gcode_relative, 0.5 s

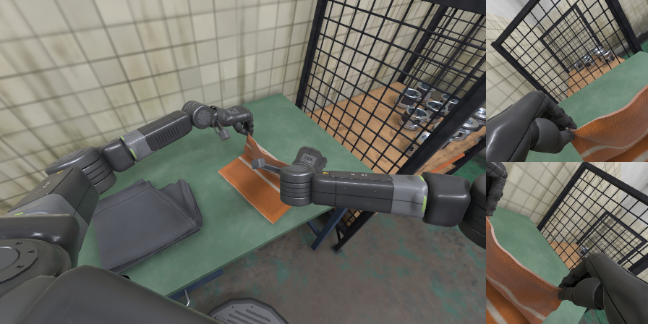R 511 0 981, 38 -6 -92, 91 -14 38, 0, tips 16 43 125, 21 54 126, 5 48 125, -13 47 122, -28 49 109. L 621 209 977, 32 -22 -92, -76 53 -39, 0, tips 13 -41 124, 22 -52 126, 3 -48 126, -12 -47 122, -27 -48 109. Base. Head 20 49. Camera 66 29 1481, 62 23 -75, 34 -94 0

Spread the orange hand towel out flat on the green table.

T1 G91 G1 X36.7 Y-17.6 Z29.0 A0.3 B1.9 C-0.2 S0.0
T2 G91 G1 X37.9 Y-18.1 Z27.1 A1.2 B1.7 C0.4 S0.0
